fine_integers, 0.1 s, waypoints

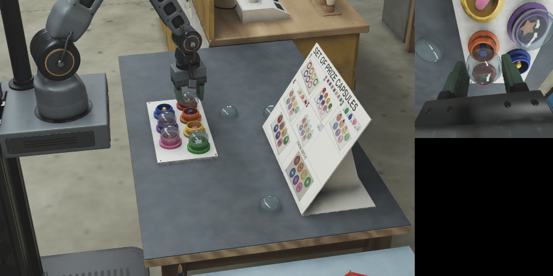R 420 97 80, 0 0 -100, -98 -19 0, 54. Base. Camera 245 -1666 1084, 11 83 -55, 99 -14 -2
41981,9729,8022,-24203,19987,-60,5388,0,0,0

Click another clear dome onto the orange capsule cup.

41960,9735,7026,-24239,20014,37,5182,20,1,8
